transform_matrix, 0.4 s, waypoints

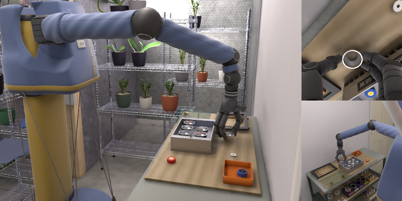R 952 -194 50, 0 0 -100, -75 -67 0, 50, tips 0 -36 176, 15 36 178, -15 36 178. Base. Camera 870 -1510 551, -21 94 -26, 98 22 -1
matrix: 0.666 -0.746 0.000 0.952 -0.746 -0.666 -0.003 -0.194 0.002 0.002 -1.000 0.050; gripper: 0.050; thumb: 0.000 -0.036 0.176; index: 0.015 0.036 0.178; middle: -0.015 0.036 0.178
base: 0.000 0.000 0.000

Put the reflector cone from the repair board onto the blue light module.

matrix: 0.666 -0.746 0.000 0.952 -0.746 -0.666 -0.002 -0.194 0.002 0.002 -1.000 0.052; gripper: 0.031; thumb: 0.000 -0.027 0.175; index: 0.015 0.029 0.177; middle: -0.015 0.029 0.177
